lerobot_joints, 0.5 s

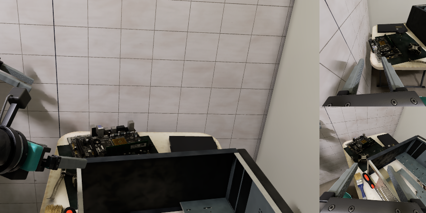R joints 24 41 -21 142 -115 75 4, 346 -22 234, 41 72 -57, 87 -50 -1, 80. L joints -46 6 76 139 -95 66 -31, 195 421 179, 86 6 -51, 8 -100 2, 47. Torso joints 169. Camera 437 -597 636, 13 88 -45, 99 -11 8
{"right_j1.pos": 24.4, "right_j2.pos": 41.5, "right_j3.pos": -20.8, "right_j4.pos": 142.5, "right_j5.pos": -114.7, "right_j6.pos": 75.0, "right_j7.pos": 3.9, "right_grip.pos": 100, "left_j1.pos": -46.2, "left_j2.pos": 6.3, "left_j3.pos": 75.8, "left_j4.pos": 139.3, "left_j5.pos": -94.8, "left_j6.pos": 66.2, "left_j7.pos": -31.5, "left_grip.pos": 59, "t1.pos": 169.3}

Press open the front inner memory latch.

{"right_j1.pos": 24.4, "right_j2.pos": 41.5, "right_j3.pos": -20.8, "right_j4.pos": 142.5, "right_j5.pos": -114.7, "right_j6.pos": 74.9, "right_j7.pos": 3.8, "right_grip.pos": 100, "left_j1.pos": -33.7, "left_j2.pos": 31.5, "left_j3.pos": 49.0, "left_j4.pos": 142.2, "left_j5.pos": -127.8, "left_j6.pos": 80.8, "left_j7.pos": 9.3, "left_grip.pos": 22, "t1.pos": 169.3}
